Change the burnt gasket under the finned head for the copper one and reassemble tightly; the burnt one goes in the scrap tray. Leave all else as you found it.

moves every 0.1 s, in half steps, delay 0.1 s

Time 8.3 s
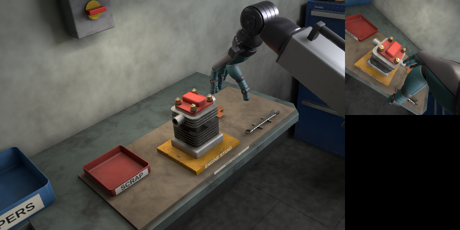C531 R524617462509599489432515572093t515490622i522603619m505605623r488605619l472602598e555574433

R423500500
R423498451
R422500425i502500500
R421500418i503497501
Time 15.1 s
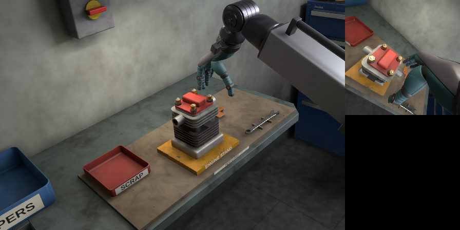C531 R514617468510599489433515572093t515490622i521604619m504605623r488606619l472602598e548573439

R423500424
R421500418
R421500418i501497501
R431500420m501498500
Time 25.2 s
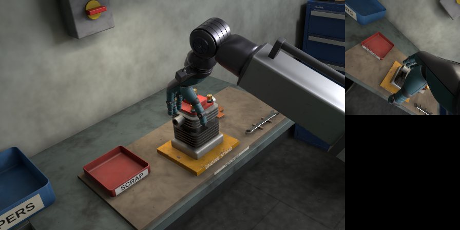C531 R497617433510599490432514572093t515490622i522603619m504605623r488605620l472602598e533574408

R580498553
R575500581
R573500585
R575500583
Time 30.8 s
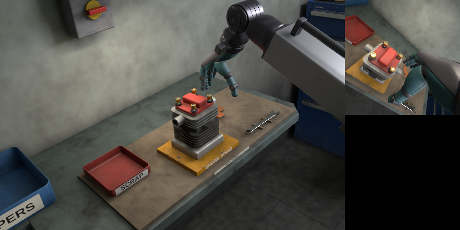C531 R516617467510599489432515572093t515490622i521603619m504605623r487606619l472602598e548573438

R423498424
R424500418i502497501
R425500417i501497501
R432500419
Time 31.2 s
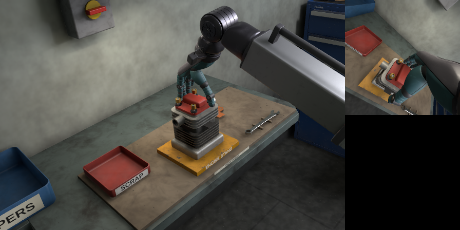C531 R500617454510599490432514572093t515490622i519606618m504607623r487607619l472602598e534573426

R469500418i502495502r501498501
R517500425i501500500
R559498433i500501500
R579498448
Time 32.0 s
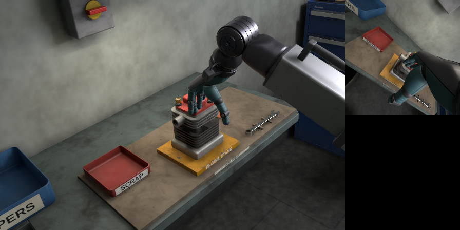C531 R510616435509599490432513572093t515490622i521604619m504605623r488605620l472602598e545574409

R580500577
R576500572
R548500546
hold
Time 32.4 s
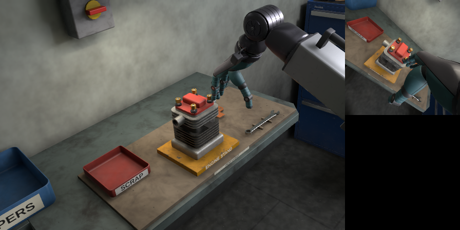C531 R527616451509599490432514572093t515490622i521604619m504605623r488606619l472602598e559574423

R500500503
hold
hold
hold
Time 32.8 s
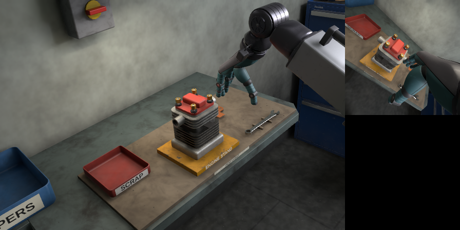C531 R529616453510599490432514572093t515490622i521604619m504605623r488606619l472602598e561574424

hold
Ri498500500m500488501r499497501l500499501
Ri496500500m500458493r500466502l501484506
Ri495500500m501444481r501443488l505455503
Rm502449469r503436466l508439484
Ri498500500m503472474r503457458l508450471
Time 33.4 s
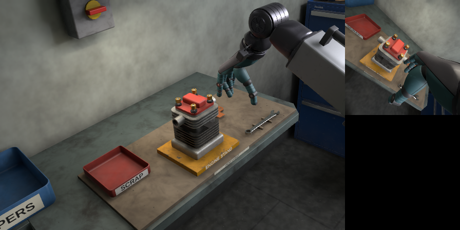C531 R529616453510599490432514572080t515490622i518604619m503567618r488574622l473584605e561574424

Rm501488484r502482473l506473470
Rm500495492r501496490l503492483
Rm500497494r501499497l502498496
R494496505501502502500t500504500i500497501r501499495l501499496
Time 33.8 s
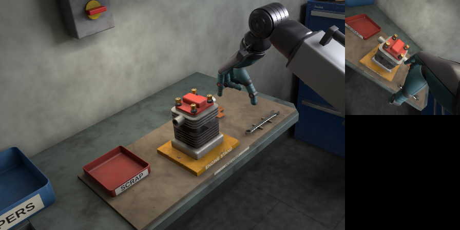C531 R529616453510599490432514572066t515490622i516604618m506539592r491532583l480534576e561574424

R479486513503504503500t500507500i499494502r500499495
R459480523508510506500t500510500i499491503l501500497
R439480534511516509500t500511500i500490503
R437488534512516511500t500511500i500490502
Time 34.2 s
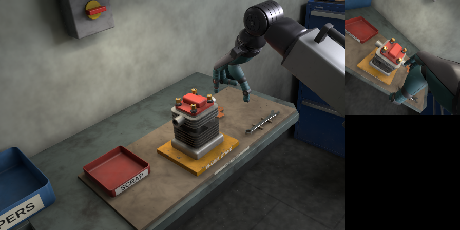C531 R524614455507599492435510575056t515497622i515598620m506536587r491531579l482532571e557572425

R449502526511512509500t500511500i500490502
R469508516508508506500t500510500i500489501
R487504509t500508500i500491501
R498500504501502502500t500506500i500490500
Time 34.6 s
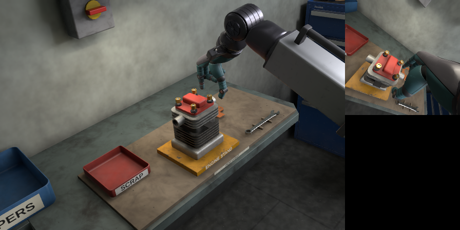C531 R513613461501600499442501581036t515510622i515585623m506536587r491531579l482532570e548573425

Rt500504500i500490500
Rt500504500i500491500
Rt500506500i500491500
Rt500507500i500495500
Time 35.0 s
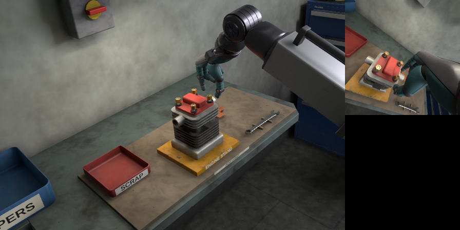C531 R512613461500600500442500582023t515516622i516573623m506536587r491531579l482532570e548574425

Rt500508500i500495500
Rt500508500
Rt500504500
Ri500498500
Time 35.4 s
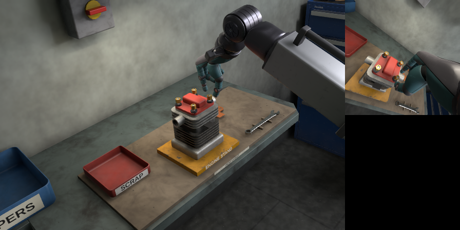C531 R512613461500600500442500582013t515524622i516567623m506536587r491531579l482532570e548574425

Rt500502500i499500500
hold
Ri500501500
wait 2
R501512502500504500500
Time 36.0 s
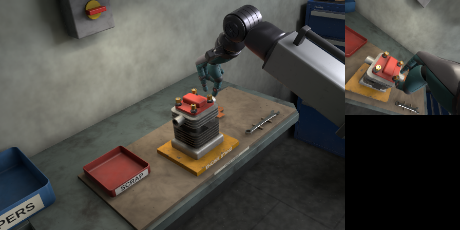C531 R512613461500600500442500582008t515528622i515566623m506536587r491531579l482532570e548574425

R501522502500510500500
R501522502
R500514503
hold
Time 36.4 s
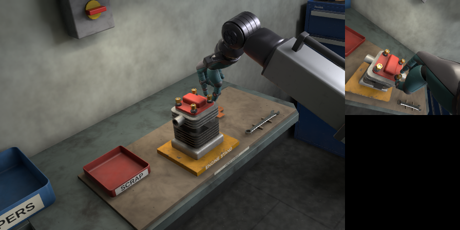C531 R512617461500600500446500584008t515528622i515566623m506536587r491531579l482532570e547577424

R501502502
Rt500503500i500498500
Rt500506499i501495499
hold
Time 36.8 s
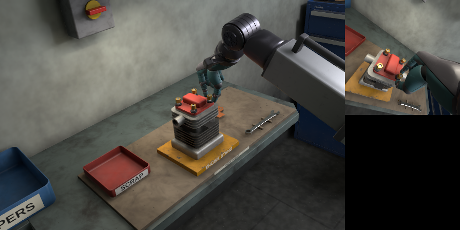C531 R512618461500600500446500584006t515530622i516565623m506536587r491531579l482532570e547577424

Rt499505500i500497500
Rt500504500i500498500
Rt500503500i499507501
Rt500501499i499502500m500500499r500500499
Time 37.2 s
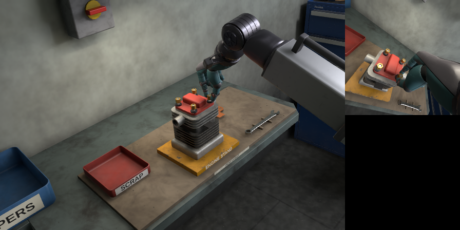C531 R512618461500600500446500584000t515535622i516562622m506536587r491531579l482532570e547577424

Rt501509497i501493499m500499497r500499496l501500498
Rt501513495i502486497m501498496l501499496
Rt501512496m501498496r500499496l502499496
R500498503500498500500m500498496r500499496l502499496
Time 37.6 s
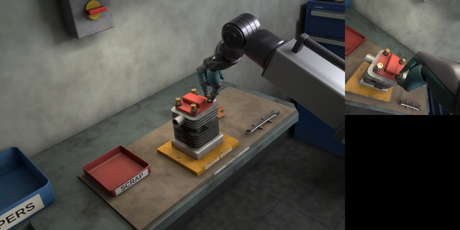C531 R512618461500600500446500584000t515538621i516562622m506535585r491531576l482532568e547577424

R500498503500486500500t501511496m500498496r500499496l502500496
R503498503500470500500m500498496r500499496l501499496
R503496503500464500500t502512496m500499496r500499496l501499496
R501492502498466501500m500499496r500499496l500499496
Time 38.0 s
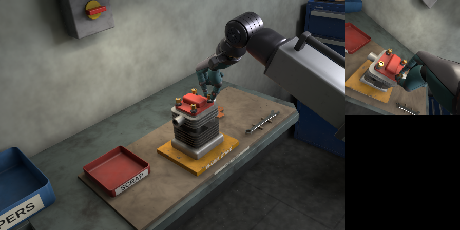C531 R512617461501600500434500575000t515538621i516561622m507533580r491530572l484531562e549577426

R501486502498478501500m500499496r500499496
R503482503m500499496r500499496
R501476502m500499496r500500496l500501498
R501472502m500499496r500500496
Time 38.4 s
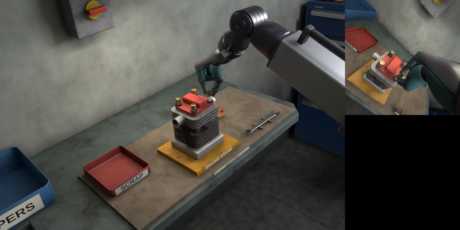C531 R512614461500600500425500566000t515539621i516562622m507532576r492528568l483530558e551575429

R500480503
Rm500500497r500500497
R501500502
hold
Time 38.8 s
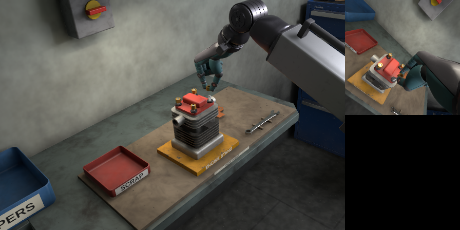C531 R512611461500600500425500566000t515539621i516562622m507532572r492528565l483531557e551571430

R504500505t501510496m500501498r500500498
R518506527t501509497i501491498
R533516551500502500500t501508497i501492498
R541538562500504500500t501507497i501493498
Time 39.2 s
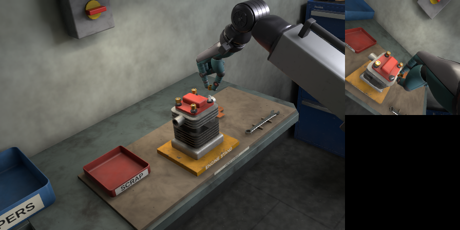C531 R515612465500600500425500566000t515539621i516562622m507533570r492528565l483531556e552572431

R542562564500506500500
R536582554500506500500i501493499r500501498
R528596542t501507498m500500501l501500501
R521602530502504499500t501506498r500501499l501500502
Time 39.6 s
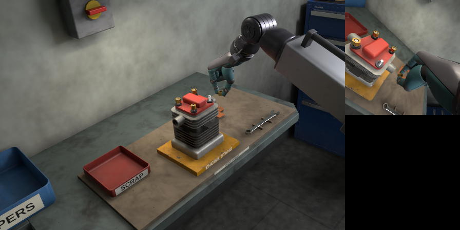C531 R522626477500600499428501569000t515539621i516563622m507533570r492529564l483531556e559582441

R516604521502506499500
R509604513500506500500
R507602508500506500500i501495499m500500501
R504586505
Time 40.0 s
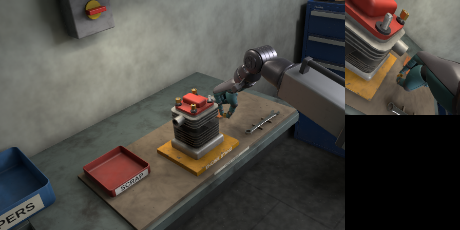C531 R525649481500600499430501572000t515538622i516562622m507533571r492529565l483531557e561602444

R501564502t501505498i501496499r500500499
R501536502t500502500i500499500l500500501
R500514500t500499500i499500500m500500499r500500499l500500499
Ri499501500r500500499l500500499
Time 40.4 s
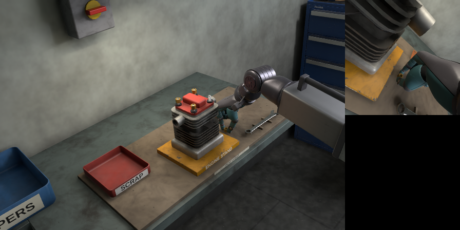C531 R525661481500600500431501572000t515537622i516562622m507533572r492529565l483531557e562614444

Rt500499500r499500500l501500500
Rt500498500i500501500r500500501l500500501
Rt501496500i500503500r500500501
Rt500491500i499506501m500500504r500500503l500500502
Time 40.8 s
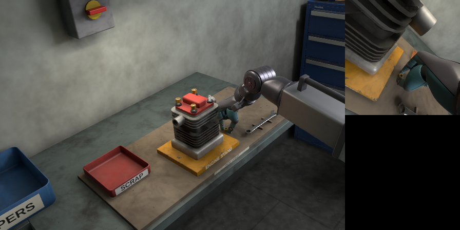C531 R525661481501600500431501572000t515537622i516564622m507533571r492529565l483531557e561614444

Rt500489500i499505500m500501506r500499505l500499506
Ri500502500m500502511r500499506l500500506
Rt500497500i500499500m500502506r500500505l500501509
Rt500499500i500501500m500503505
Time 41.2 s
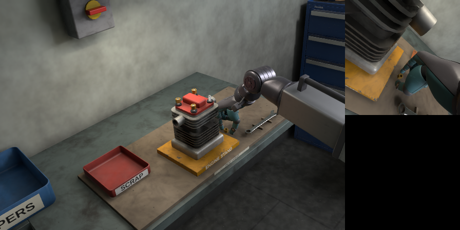C531 R525661481501600500431501572010t515526621i515568623m507534579r492528571l483530562e561614443

Rm500501503r499501503l500501505
Rm500501503r499501502l500501504
Rr499501502
Rm500500502r500501502
Rr500501502l500501502
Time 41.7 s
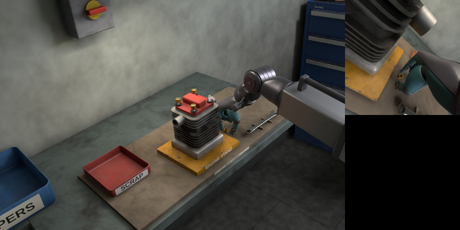C531 R525661481501600500431501572012t515526621i515569623m507536584r491530577l482532569e561614443

R501496502m500500502r500501501
R501474502m499500502
R501446502500498500500
R499420498500496500500
R496406495500494500500
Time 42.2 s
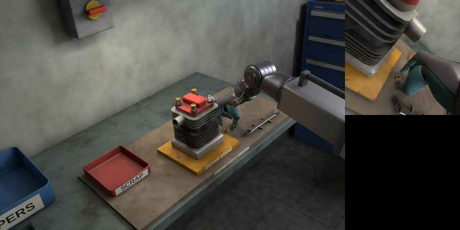C531 R525655481501600500431500572012t515526621i515569623m506536587r491531578l482532570e561609444

R493400492500492500500
R491402489500492500500
R486404483498494501500
R479406476498494501500
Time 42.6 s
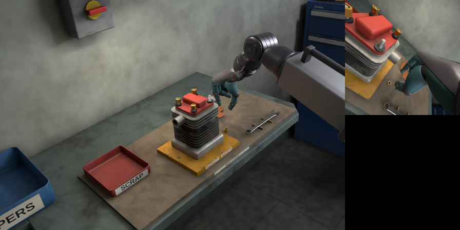C531 R524637479501600500427500569012t515526621i515569623m506536587r491531578l482532570e561591443

R471414467500494500500
R464424455500494500500
R453442443500492500500
R447460435500492500500
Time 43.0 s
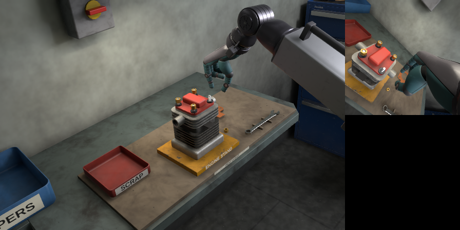C531 R518615471500600500424500565012t515526621i515569623m506536587r491531578l482532570e556575438

R441484429498494501500
R441504429498494501500
R452514441498494501500
R465516459
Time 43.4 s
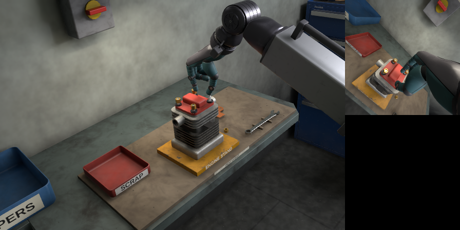C531 R507611458500600500421500562012t515526621i515569623m506536587r491531578l482532570e546571426

R483512480498498501500
R495506494
hold
hold
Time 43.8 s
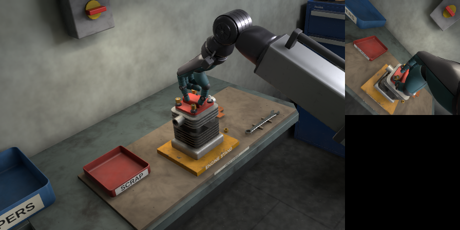C531 R500613450500600500420500560012t515526621i515569623m506536587r491531578l482532570e542574422

hold
R501512502
R501524502499502498500
R500522503
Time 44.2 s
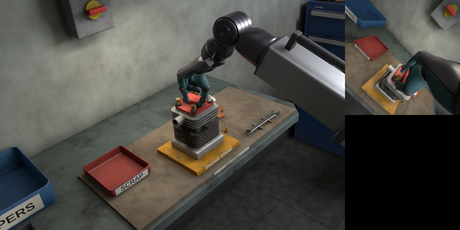C531 R500615450500600500420500560012t515526621i515569623m506536587r491531578l482532570e542574421

R500512503
R501506502
hold
Rt500501500
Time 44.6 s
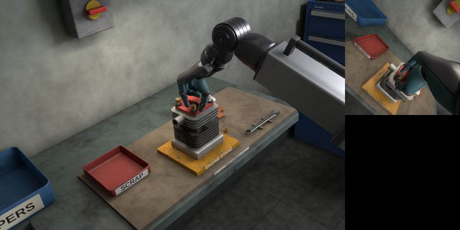C531 R500618450501600499420501560012t515526621i515569623m506536587r491531578l482532570e542577421

Rt500504500i500497500
Rt500508501i501494500
Rt500510501i501491499
Rt500501500i500498500
Rt501506498i501493499m501499498r500500498l501500499
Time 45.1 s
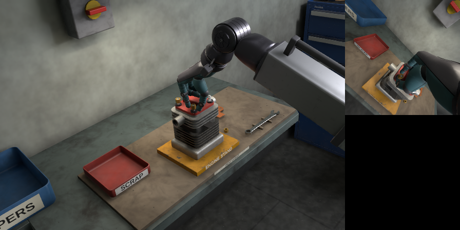C531 R500618449501600499420501560005t515531622i516565623m506536587r491531578l482532570e542577421

Rt500501500i500499500m501500500r500500499l501500500
Rt500501500i500498500
Rt500503499i500495499m500500499r500500499l501500500
Rt501508497i502490498m500498496r500499496l501499496
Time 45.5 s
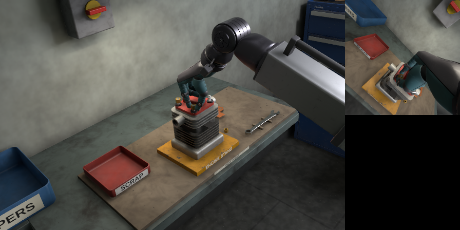C531 R500618450501600499420501560000t515535622i516562622m507536586r492531578l482532570e542577421

R503500503500498500500t501510496i502488497
R503498503501484502500t501511496i502487496m500498496r500499496l502499496
R501496502501470502500m500498496r500499496l502500496
R501494502500464500500i502488497m500498496r500499496l501500496
